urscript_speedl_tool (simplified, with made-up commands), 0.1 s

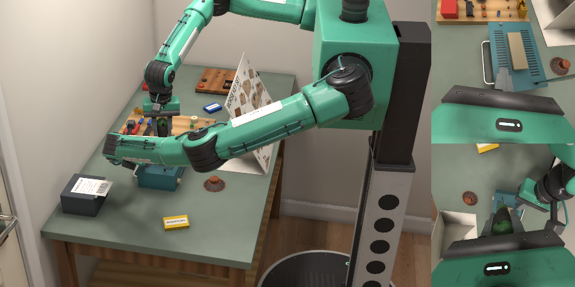R -168 1023 1604, -1 100 1, -99 -1 -12, 33. L -235 1164 1647, 33 70 63, 89 0 -46, 0. Base. Camera 1245, 0 55 83, 100 0 0

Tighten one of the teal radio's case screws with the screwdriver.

right: speedl(in_tool([-0.001, 0.004, -0.025, 0.02, 0.01, -1.20]), a=5)
right: rq_move(202)
left: speedl(in_tool([0.000, 0.000, 0.000, 0.00, 0.00, 0.00]), a=5)
left: rq_move(254)
set_base([0.000, 0.000, 0.00])
